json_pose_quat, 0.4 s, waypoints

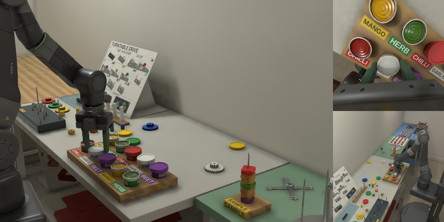R 379 58 60, 1 0 -100, 72 -69 1, 56. Base. Camera -24 -1276 629, 42 85 -31, 89 -45 -2
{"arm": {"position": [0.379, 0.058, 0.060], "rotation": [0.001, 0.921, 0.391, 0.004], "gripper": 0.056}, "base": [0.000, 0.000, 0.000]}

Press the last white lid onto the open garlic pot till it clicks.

{"arm": {"position": [0.378, 0.058, 0.052], "rotation": [0.000, 0.921, 0.391, 0.001], "gripper": 0.045}}
